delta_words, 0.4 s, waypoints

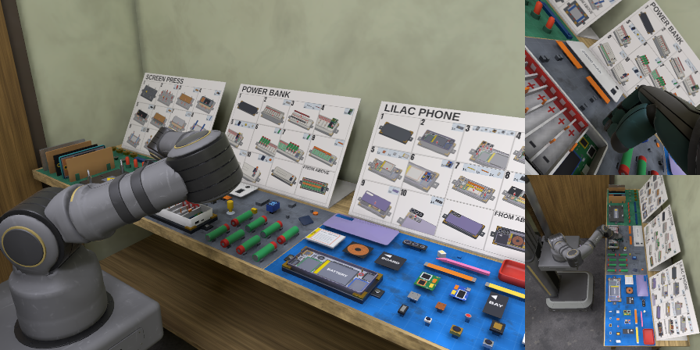R -149 438 966, 7 99 12, 49 -14 86, 0, tips 19 38 69, 14 42 105, 5 37 64. Base. Camera 494, -1 37 93, 100 2 0

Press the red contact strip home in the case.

R left 52 up 2 away 26 tipaway 7 cw 7 tipright 5t499499498i501497499m500500498 B500500500
